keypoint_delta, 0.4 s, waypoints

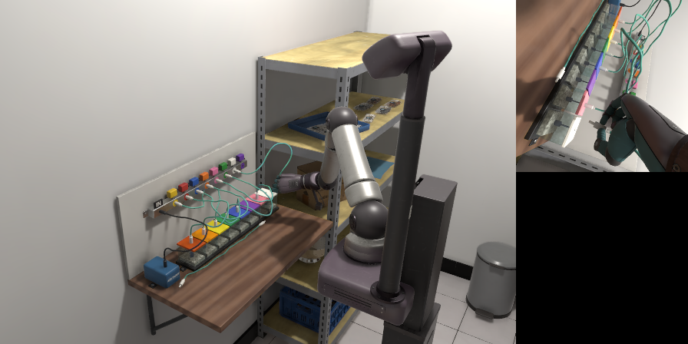R 77 852 1742, -47 38 80, -87 -7 -48, 1, tips 16 34 107, 19 55 109, 7 45 63, -10 43 56, -22 42 51. Base. Camera 1854, 0 41 91, 100 0 0

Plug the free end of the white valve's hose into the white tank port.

R454530565495473507503473512t503516490i504482487m500500500r500500500l500500500 B500500500
